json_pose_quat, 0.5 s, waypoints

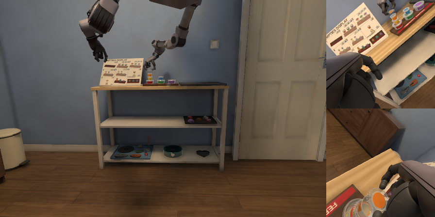R 575 -189 938, 3 0 -100, 41 91 1, 25, tips 15 21 109, 24 76 110, 5 45 62, -12 43 56, -28 40 51. L 391 299 995, 0 0 -100, -71 71 0, 36, tips 15 -11 114, 24 -81 115, 5 -44 74, -11 -40 66, -27 -38 59. Base. Camera -810 666 913, 79 -57 -20, -59 -81 -2
{"right": {"position": [0.575, -0.189, 0.938], "rotation": [0.013, 0.210, 0.978, 0.002], "gripper": 0.025, "thumb": [0.015, 0.021, 0.109], "index": [0.024, 0.076, 0.110], "middle": [0.005, 0.045, 0.062], "ring": [-0.012, 0.043, 0.056], "little": [-0.028, 0.040, 0.051]}, "left": {"position": [0.391, 0.299, 0.995], "rotation": [0.001, 0.382, -0.924, 0.001], "gripper": 0.036, "thumb": [0.015, -0.011, 0.114], "index": [0.024, -0.081, 0.115], "middle": [0.005, -0.044, 0.074], "ring": [-0.011, -0.040, 0.066], "little": [-0.027, -0.038, 0.059]}, "base": [0.000, 0.000, 0.000]}

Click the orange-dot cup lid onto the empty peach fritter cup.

{"right": {"position": [0.575, -0.190, 0.917], "gripper": 0.009, "thumb": [0.018, 0.045, 0.099], "index": [0.022, 0.053, 0.100], "middle": [0.005, 0.045, 0.063], "ring": [-0.012, 0.043, 0.057]}, "left": {"thumb": [0.015, -0.011, 0.113], "index": [0.024, -0.082, 0.115]}}
